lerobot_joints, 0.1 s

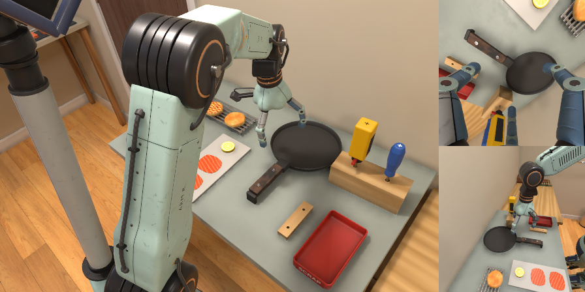R joints -28 13 99 -11 56 15, 433 201 177, 10 -4 -99, 95 31 8, 116, tips 0 -67 146, 57 33 147, -57 33 147. Torso joints 249. Base. Camera -15 -277 768, 34 62 -70, 81 -58 -12
{"j1.pos": -27.7, "j2.pos": 12.9, "j3.pos": 99.2, "j4.pos": -10.9, "j5.pos": 56.2, "j6.pos": 15.0, "grip.pos": 82, "thumb_x.pos": 0.0, "thumb_y.pos": -66.9, "thumb_z.pos": 146.5, "index_x.pos": 56.8, "index_y.pos": 32.8, "index_z.pos": 146.6, "middle_x.pos": -56.8, "middle_y.pos": 32.9, "middle_z.pos": 146.6, "t1.pos": 248.6, "forward.pos": 0.0, "left.pos": 0.0, "turn_left.pos": 0.0}

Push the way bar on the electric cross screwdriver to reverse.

{"j1.pos": -22.1, "j2.pos": 14.1, "j3.pos": 99.9, "j4.pos": -11.6, "j5.pos": 52.2, "j6.pos": 26.0, "grip.pos": 83, "thumb_x.pos": 0.0, "thumb_y.pos": -67.6, "thumb_z.pos": 145.9, "index_x.pos": 58.4, "index_y.pos": 33.7, "index_z.pos": 146.2, "middle_x.pos": -58.4, "middle_y.pos": 33.7, "middle_z.pos": 146.2, "t1.pos": 248.6, "forward.pos": 0.0, "left.pos": 0.0, "turn_left.pos": 0.0}
